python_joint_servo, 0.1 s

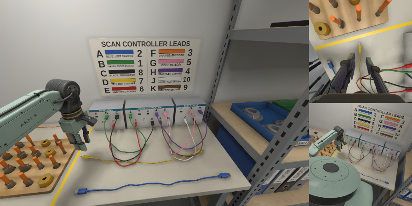R joints -84 107 77 101 -108 -98 -95, 642 249 87, 1 3 -100, 97 -26 0, 30. Torso joints 597. Base. Camera 246 -10 490, 86 -10 -49, -11 -99 0
arm.servo_j([-1.466, 1.873, 1.350, 1.767, -1.885, -1.718, -1.662])
arm.gripper.move(0.030)
torso.move(0.597)
base.move(0.000, 0.000, 0.000)

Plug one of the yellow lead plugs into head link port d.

arm.servo_j([-1.474, 1.839, 1.387, 1.800, -1.842, -1.683, -1.667])
